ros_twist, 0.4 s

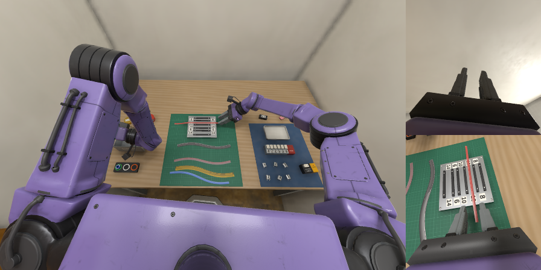R 595 -58 44, -5 68 -73, 100 8 0, 30. L 363 447 243, -1 95 32, -41 -29 86, 30. Base. Head 5 60. Camera 117 6 682, 50 4 -86, 9 -100 0

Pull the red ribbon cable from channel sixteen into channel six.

right_twist: {linear: {x: 0.000, y: 0.001, z: -0.001}, angular: {x: -0.01, y: 0.01, z: 0.01}}
right_gripper: {position: 0.030}
left_twist: {linear: {x: 0.053, y: -0.110, z: -0.073}, angular: {x: -0.99, y: -0.46, z: 0.53}}
left_gripper: {position: 0.030}
cmd_vel: {linear: {x: 0.000, y: 0.000}, angular: {z: 0.000}}
head: {pan: 0.00, tilt: 0.00}
